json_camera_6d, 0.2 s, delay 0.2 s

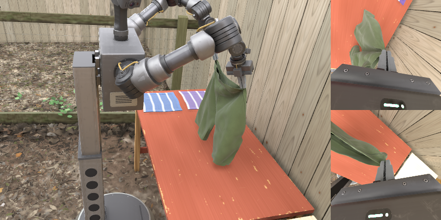R 360 -115 1334, 31 76 57, 85 4 -52, 3. L 283 -297 1622, 31 76 57, 83 -51 22, 2. Base. Camera 1085, 7 -85 -52
{"right": {"position": [0.360, -0.115, 1.334], "rotation": [0.419, -0.646, 0.638, 0.854, 0.043, -0.518], "gripper": 0.003}, "left": {"position": [0.283, -0.297, 1.622], "rotation": [-0.456, -0.407, 0.791, 0.834, -0.506, 0.221], "gripper": 0.002}, "base": [0.000, 0.000, 0.000]}

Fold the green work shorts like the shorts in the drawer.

{"right": {"position": [0.441, -0.122, 1.348], "rotation": [0.365, -0.744, 0.560, 0.789, -0.071, -0.610], "gripper": 0.003}, "left": {"position": [0.361, -0.307, 1.641], "rotation": [-0.434, -0.372, 0.820, 0.753, -0.650, 0.104], "gripper": 0.000}, "base": [0.000, 0.000, 0.000]}
